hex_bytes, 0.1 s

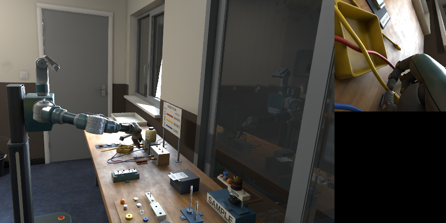R -170 620 1635, 37 90 21, -40 -5 92, 0, tips 19 37 107, 21 53 109, 6 45 63, -11 43 56, -22 41 51. Base. Camera 653, 1 20 98, 100 -5 0

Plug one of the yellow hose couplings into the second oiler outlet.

7D07F98137F77E8800FE8800800800800800800800800800800800800800800800800800800
